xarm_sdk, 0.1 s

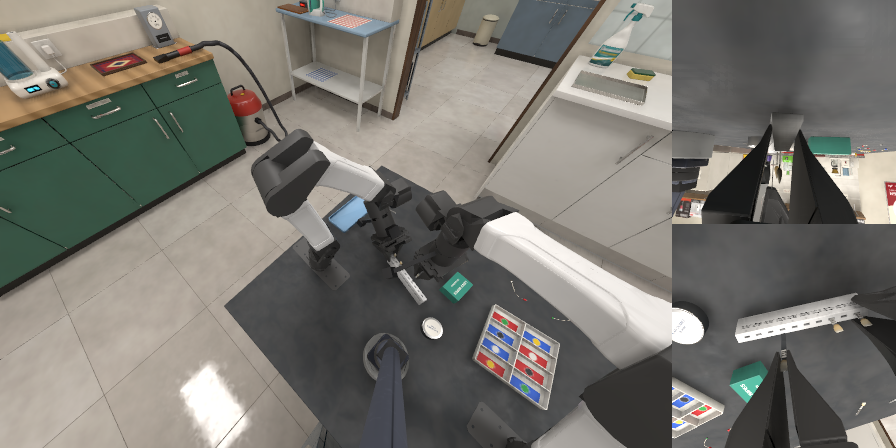R 189 64 87, 15 -1 -99, 27 96 3, 7. L 219 154 23, -13 -73 -68, 95 -27 11, 23. Camera -110 52 634, 39 41 -82, 72 -69 0
right.set_servo_cartesian([188.9, 63.9, 87.3, 178.0, 8.5, 163.9])
right.set_gripper_position(74)
left.set_servo_cartesian([218.6, 154.4, 23.0, 170.4, 46.7, 66.9])
left.set_gripper_position(257)

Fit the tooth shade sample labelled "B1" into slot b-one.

right.set_servo_cartesian([189.3, 63.5, 87.1, 178.1, 8.6, 164.3])
right.set_gripper_position(22)
left.set_servo_cartesian([218.7, 154.5, 23.1, 170.4, 46.7, 66.9])
left.set_gripper_position(144)
